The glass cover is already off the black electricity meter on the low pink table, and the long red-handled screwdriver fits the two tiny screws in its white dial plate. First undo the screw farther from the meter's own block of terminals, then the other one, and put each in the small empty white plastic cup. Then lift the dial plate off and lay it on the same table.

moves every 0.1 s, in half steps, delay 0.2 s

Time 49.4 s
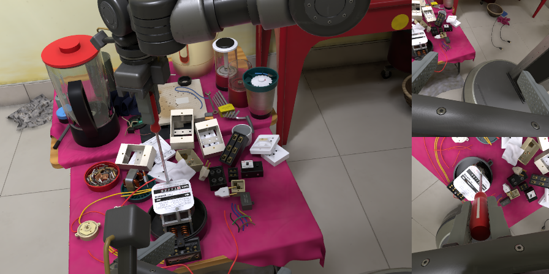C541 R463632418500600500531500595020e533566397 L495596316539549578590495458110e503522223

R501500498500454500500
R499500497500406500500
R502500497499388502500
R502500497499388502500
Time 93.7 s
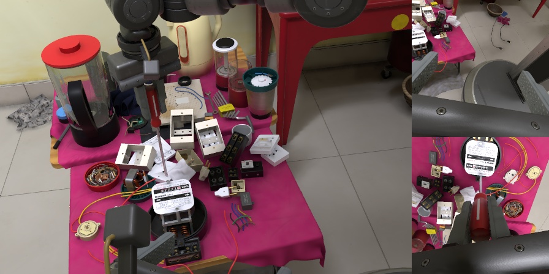C541 R465629417500600500409500459020e537567404 L495596316539549578590495458110e503522223

R495498501502610501500
R495498501500612500500
R496500502500612500500
R497500505502612501500
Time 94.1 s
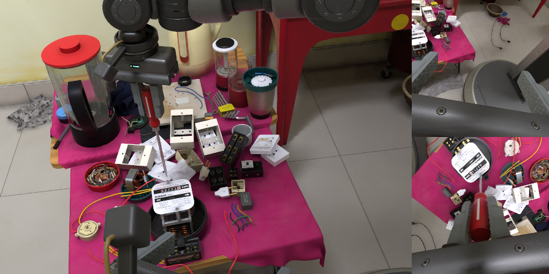C541 R464629417500600500408500539020e539568402 L495596317539549578590495458110e503522223

R499498506502610501500
R500498504500600500500
R498498503500586500500
R499500502501560498500
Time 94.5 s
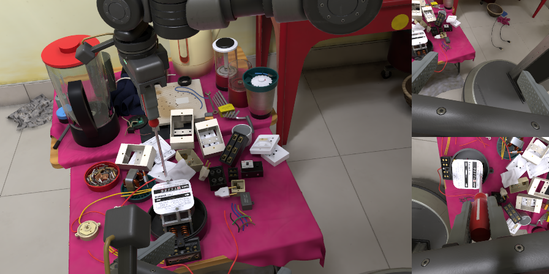C541 R463629418500600500467500594020e539568401 L495596316539549578590495458110e503522223

R501500503501538498500
hold
R500498500500504500500
R500498500
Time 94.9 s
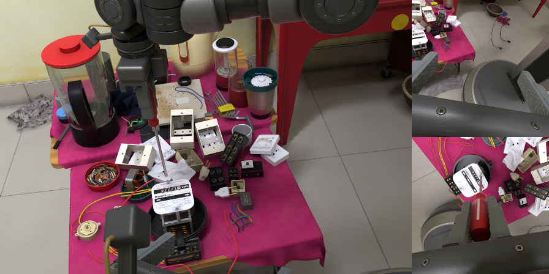C541 R463629418500600500515500599020e537567401 L495596316539549578590495458110e503522223

hold
hold
R502508501500504500500
R502514501500506500500e490498489
R500514500500506500500e488496488
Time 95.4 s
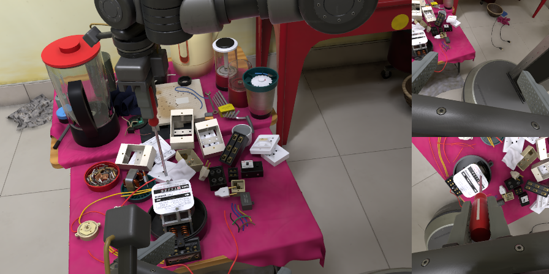C541 R463629418500600500517500599020e537567401 L495596316539549578590495458110e503522223

R498510499e493498491
R500508500e497498493
R500508500e497500493
hold
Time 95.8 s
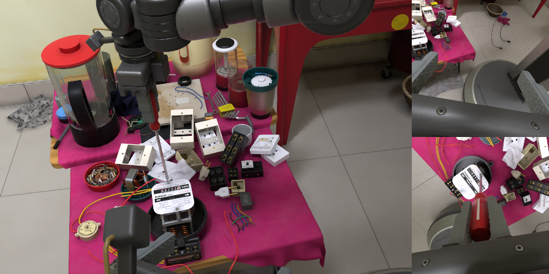C541 R463631418500600500520500598020e535567399 L495596316539549578590495458110e503522223

hold
hold
hold
R501500498500450500500
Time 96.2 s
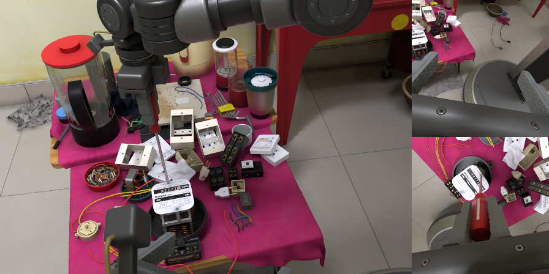C541 R463633418500600500520500598020e534567398 L495596316539549578590495458110e503522223

R500500496500402500500
R503500495500384500500
R503500495499382502500
R504500498499384502500
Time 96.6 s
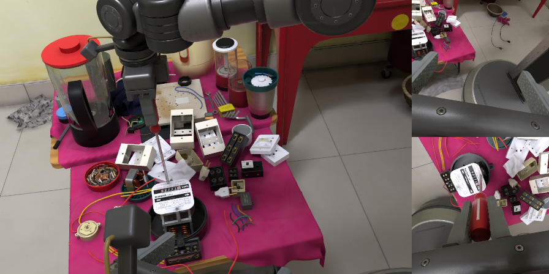C541 R463633418500600500485500599020e536567399 L495596316539549578590495458110e503522223

R502500497500382500500
R504500498500384500500
R505500499500382500500
R507500500500382500500
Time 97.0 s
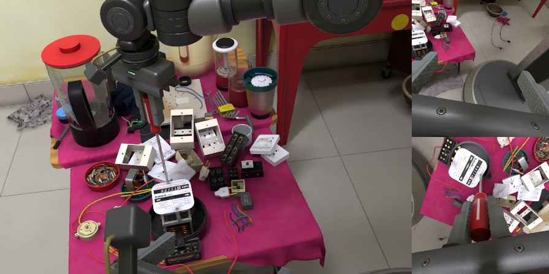C541 R463633417500600500414500551020e539568401 L495596316539549578590495458110e503522223

R506500501500384500500
R503500502498384499500e489496522
R503500502498384499500
R502500504500384500500
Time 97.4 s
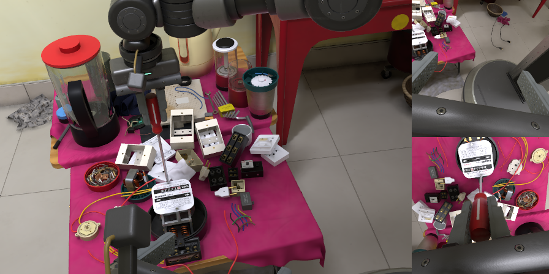C541 R465633417500600500406500466020e540568404 L495596316539549578590495458110e503522223

R502500504500382500500
R501500505498380499500
R501500505500382500500e473484545
R500500504500384500500
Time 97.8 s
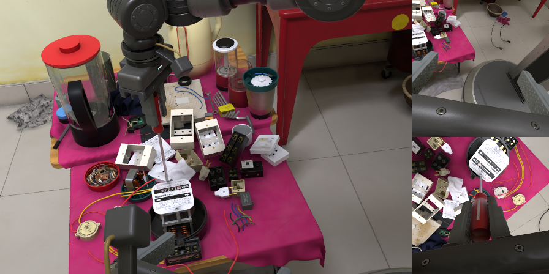C541 R465633418500600500467500406020e537567409 L495596316539549578590495458110e503522223

R499500506501384498500
R497500505501384498500
R497500505500384500500
R495500504498382499500
